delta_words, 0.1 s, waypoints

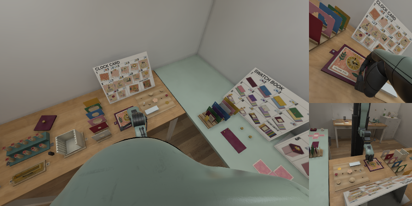R -153 805 396, -2 100 4, -37 -4 93, 5, tips 22 39 129, 24 73 131, 8 53 86, -13 49 77. Base. Camera 832, 0 83 56, 100 0 0

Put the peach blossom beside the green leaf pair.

R right 0 tipaway 0 close 1t500501500i500500500m499500503r500500502 B500500500
